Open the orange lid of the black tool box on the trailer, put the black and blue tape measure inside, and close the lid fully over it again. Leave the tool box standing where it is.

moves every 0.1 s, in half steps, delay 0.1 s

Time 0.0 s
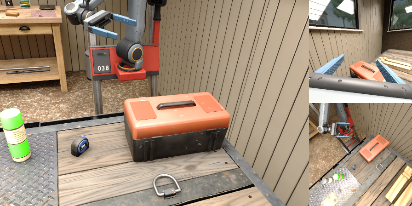C531 R479571513588506454454520414128e485520610

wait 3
Re494490497
R500502500
Re489482497
Re486476494
Re483472494
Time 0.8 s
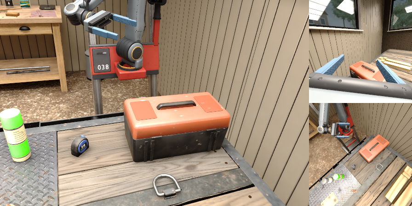C531 R479571513588506454454520414128e484518610

Re483472494
Re480468492
Re477466492
Re476464490
R499502499e473462487
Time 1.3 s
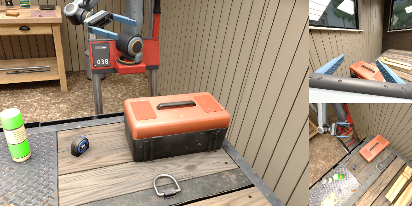C531 R479571513589506454454520414128e477507608

Re472460486
Re470458484
Re469458483
Re469460480
Re469460480
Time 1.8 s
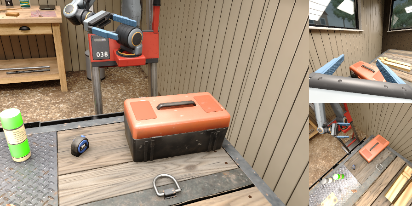C531 R479571513588506454454520414128e471498604

R499500499e467462479
Re469462477
Re469464477
Re467464476
Re466466475
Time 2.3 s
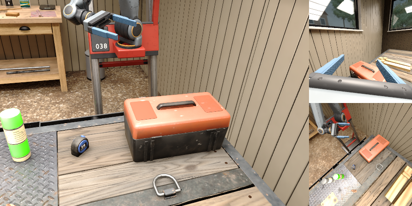C531 R479571513588506454454520414128e462488598

Re467468473
R500500500500500500500e467470473
Re469472472
Re470472473
Re470474473
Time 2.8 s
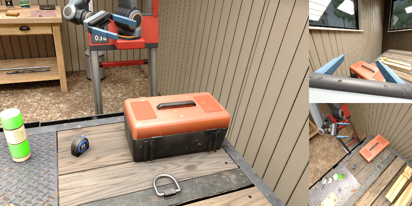C531 R479571513589506454454520414128e453479590

Re470474473
Re476480476
Re482484482
Re484488484
R500498500e487488487
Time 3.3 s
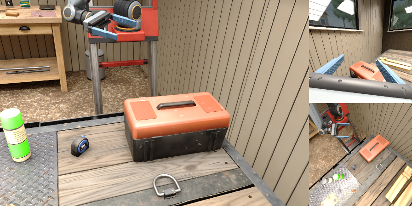C531 R479571513588506454454521414128e445472583

Re490490490
hold
hold
R500498500
hold
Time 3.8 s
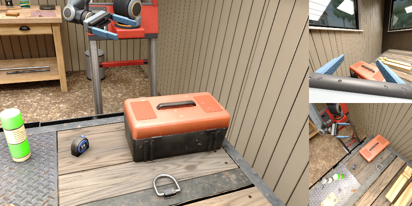C531 R479571513588506454454521414128e443471581

hold
R514510500496498504460
R531524500490494510460
R552540499483490517460
R565554500477488523500
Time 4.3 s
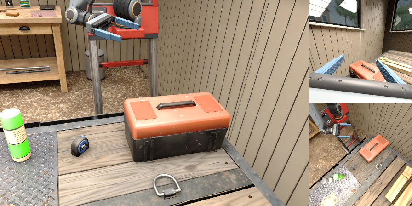C531 R486576513590509457456510411109e444472577

R574560500475488525460
R576562500475486525462
R575560499475486525500
R575562499475486525500
R574562500475488525500
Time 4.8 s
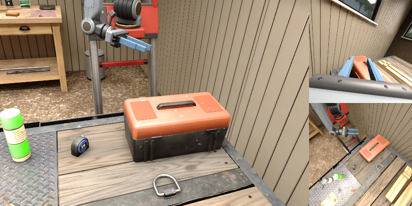C531 R504591512591520464468482407050e449476567

R572560499476488527500
R575560499476488527500
R576562497475486525500
R574562497475486525500
R571560497475488525500
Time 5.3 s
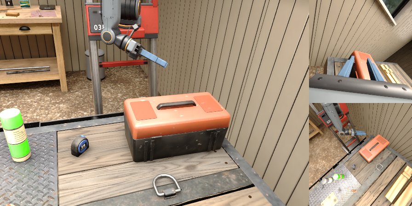C531 R525609512589534470488454412050e461481556

R571560497475488525500
R572560496475488525500
R574560497475488525500
R568556497476488524500
R551542497483492520500
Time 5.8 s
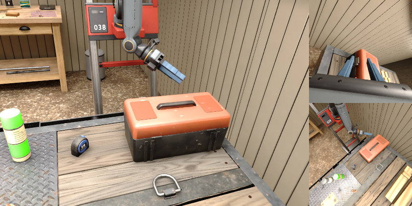C531 R544626512583547471512434426050e480487548

R533528499489496514500
R517514500493498507500
R507506499497498503500
R501500499
hold
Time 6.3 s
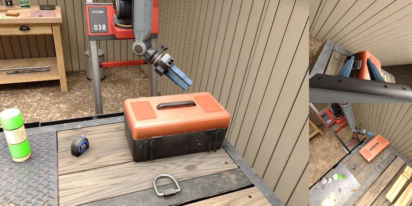C531 R551631511580552470521429432050e489490547

hold
R500500500
R500502500
R501508499
R503514494
R504524490
R504532487
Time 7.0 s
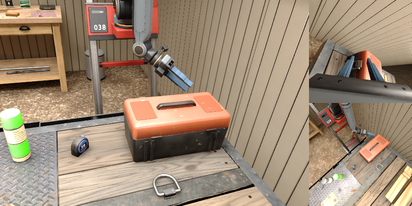C531 R551633511580552470521429432050e490491545

R503532492
R501528493
R501518496
R501512499
R499504504
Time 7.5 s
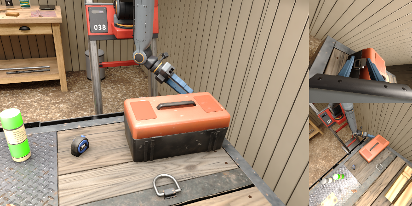C531 R552641508580552470521429432051e492499539

R496504510
R492508523
R490514533
R487518535
R480518531
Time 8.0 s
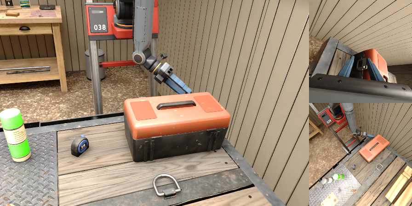C531 R551642513580552470521429432050e492500538

R462512513497504503500
R443500492496506504500
R422488473496510507500
R408480459494512511500
R405478456494512511500
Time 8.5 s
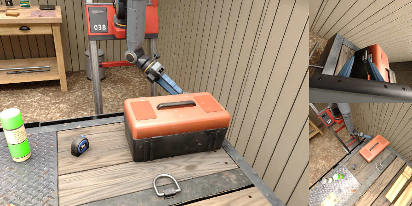C531 R538644514577553465520428433050e484500535

R404478455493512510500
R404476455493512510500
R404476455493512513500
R409480455494512511500
R417484456494512508500
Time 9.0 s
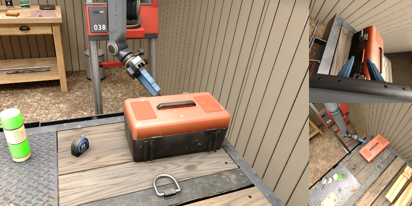C531 R512637501567558454520426436050e465491543

R441500463496510507500
R469516469497506506500
R490526479
R499526487
R501520493
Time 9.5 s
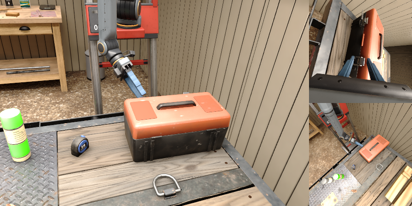C531 R499639492561560447519425437050e457491543

R501514499
R499506504
R497504511
R494508523
R490514533
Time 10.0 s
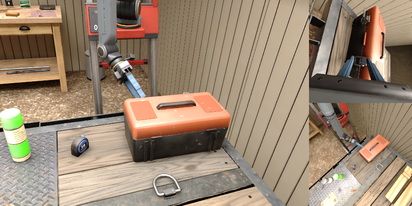C531 R499642492560559447519424437051e457494540

R492518537500500500500
R499518535500500500532
R520506523499498499500
R545490508496498499500
R572472496493498496500
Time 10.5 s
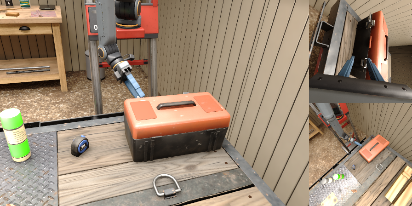C531 R499645500561559447519424438050e455497538

R588460489492496494500
R591456486492496494500
R585458486494496494500
R565470489496498496500
R541480493496498496500
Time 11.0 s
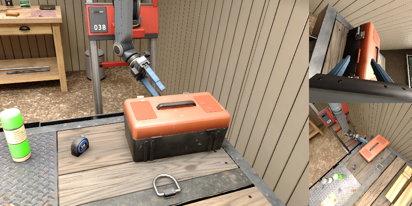C531 R522635497565553445517419444083e476491543

R520490497
R508494497
hold
hold
hold
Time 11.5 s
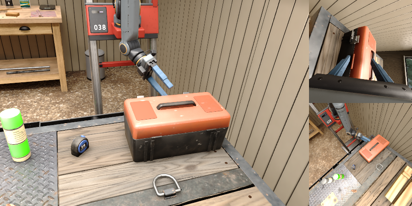C531 R526633496566551445517418445083e478491543

R503504494
R504508487
R507514479
R508518475
R508518475
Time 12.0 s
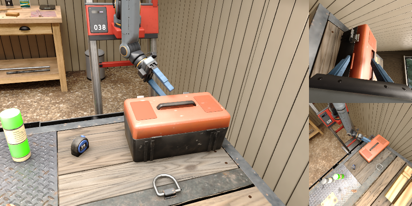C531 R528635493566551445517418445083e479493541

R507516479
R504510484
R503504492
R501498496
R501492496
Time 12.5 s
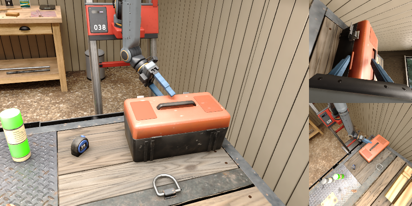C531 R529638489566551445517418445083e480496538

R501478493501500501500
R501464490503500503500
R503448486506502503500
R506438480513502504494
R510424470517502506500
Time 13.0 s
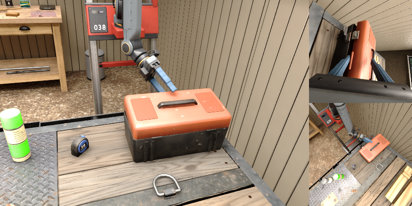C531 R529629487565555447518422440083e480489546

R513416462518504507484
R516414448517504508500
R520420435511504508485
R521432419507504507500
R524448414506502506497
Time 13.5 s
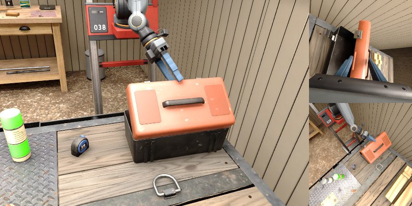C531 R534609474559568455522434428061e479475566

R527464405504502504500
R530474402504502504500
R530486400506502503500
R528494398504502501500
R528504404504502501500
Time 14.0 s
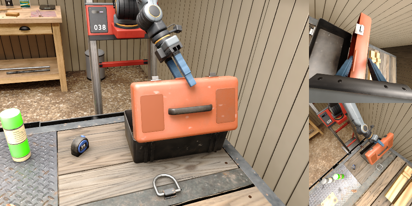C531 R541602448555573459524439424058e483480557

R528510407504502501500
R525516418504500501500
R520518432503500500500
R516516450
R511512466501500499500
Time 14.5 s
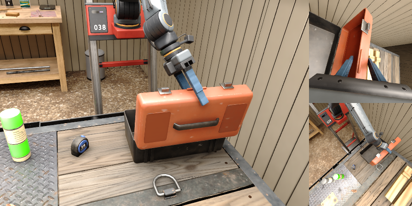C531 R548605425554575462524443421058e487495541

R507508476
R506508480500500500500
R504506487
R503502492
R501500496
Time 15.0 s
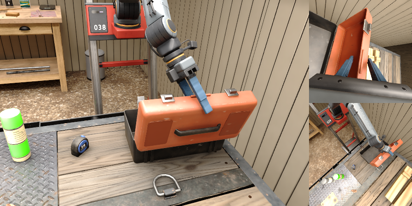C531 R550608420554576463525444421058e489501535

hold
hold
R499486507
R496468516
R492446525
R487436535501502501540
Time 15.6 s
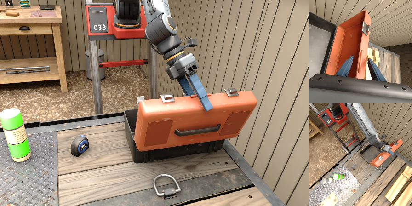C531 R550604421554575463524444421058e488499537

R476444544503502500540
R462466550503502500540
R441498554503502500540
R428522561504504499539
R421536562507506499500
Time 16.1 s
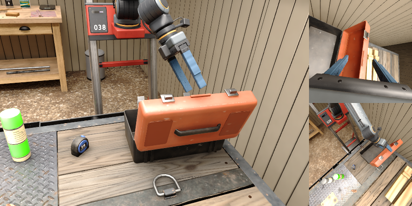C531 R541594433553576463523445420098e483486549

R419538564506506500500
R421536562506504500500
R419536561507504499500
R417540550508508500500
R414546535510512499500
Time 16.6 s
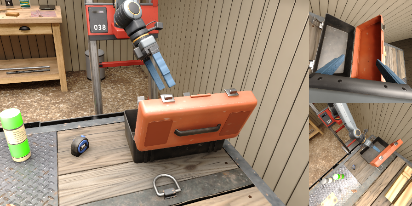C531 R516604452553577463517449416126e472479557

R411552516514514497500
R408556499517518497500
R407556489518520496500
R407558489518520496500
R404558489518522496500
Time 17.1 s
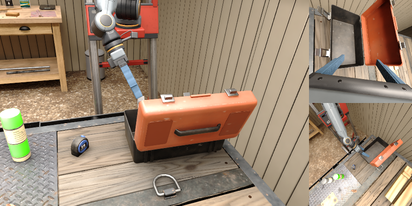C531 R491619453550580467501461408126e461486549

R407556489517522497500
R407556489517522497500
R408558487517520497500
R407558489517520497500
R407556489518522496500
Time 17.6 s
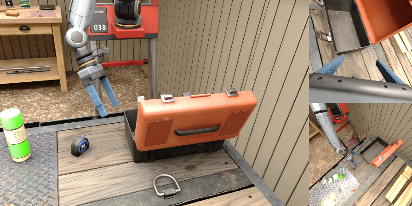C531 R468633450547583470482476405126e451495541

R408554490517522497500
R407556489517522497500
R409554489517520497500
R411554490516520496500
R434540493511516497500
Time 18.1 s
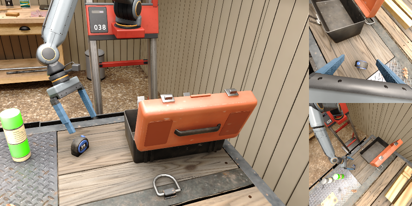C531 R443648447545586476463493407126e437510532

R459526496507510499500
R480512497504504501500
R490504499501502501500
hold
R500502500
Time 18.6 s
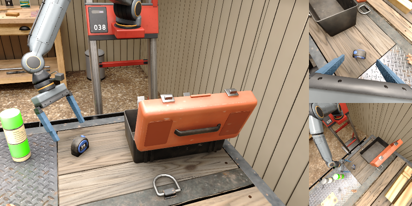C531 R432655446545586478455500411126e430518530

hold
hold
R507510499
R514522497500502500500
R523538494
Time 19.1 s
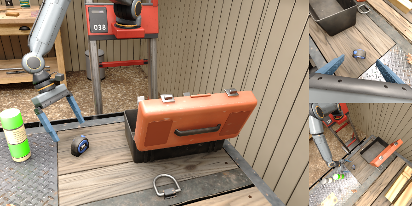C531 R432656446545587478455500411126e431519530

R528546492500502500500
R530550490
R527548490500502500500
R521542490
R517532492
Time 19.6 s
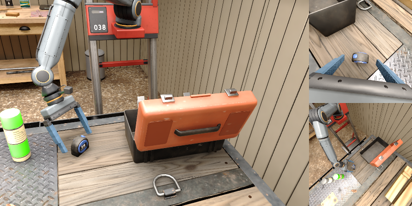C531 R439668444544587477454501411126e433526525

R511520494
R506512497
hold
hold
hold
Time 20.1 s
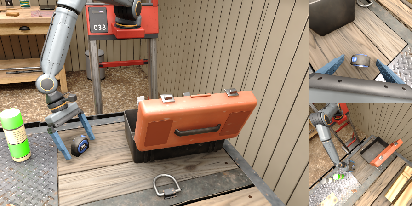C531 R442673442544587477453501412126e434530523

R501500499500500500460
R501500499500500500460
R500500500500500500460
hold
R500500500500500500460
R501500501500500500460
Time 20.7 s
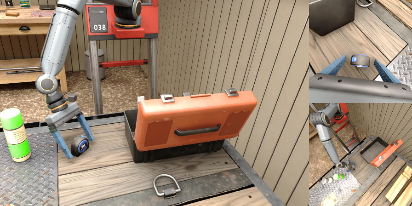C531 R442673442544587477453500412101e434530523

R501500501500500500474
hold
hold
hold
R500494500
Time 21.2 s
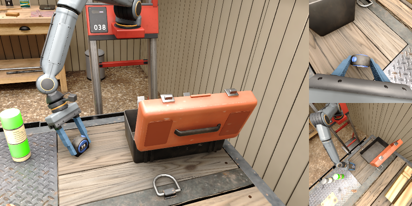C531 R442673443544587477453500412072e434530523

R500482500
R500464500
R499448499
R499448499
R500460500
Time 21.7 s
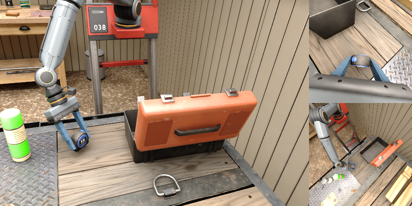C531 R442665442544587477453500412072e435525525

R501478501
R500488500
R500494500
hold
hold
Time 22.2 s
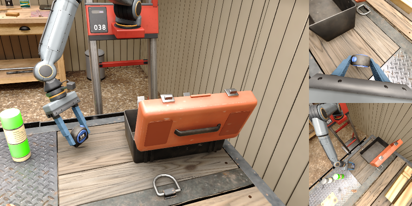C531 R442661442544587477453500412072e436521526

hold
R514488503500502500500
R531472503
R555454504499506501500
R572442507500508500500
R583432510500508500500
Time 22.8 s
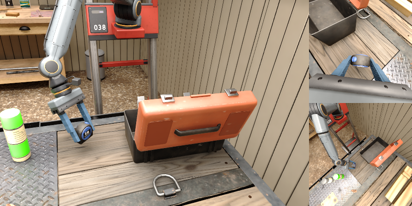C531 R449655443543587475451500413072e440515528

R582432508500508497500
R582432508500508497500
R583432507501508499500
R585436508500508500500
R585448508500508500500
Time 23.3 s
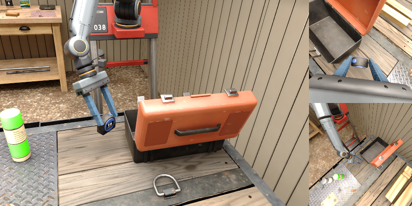C531 R471637445541587472444500417060e455498537

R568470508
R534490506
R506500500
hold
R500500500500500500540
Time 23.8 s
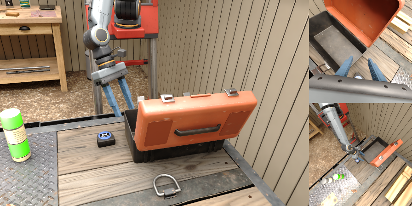C531 R485630447540587471441500419060e463492542

R494504503500494500540
R487512507500486503540
R476522510501478504540
R472528514501468504540
R466532514501462504535
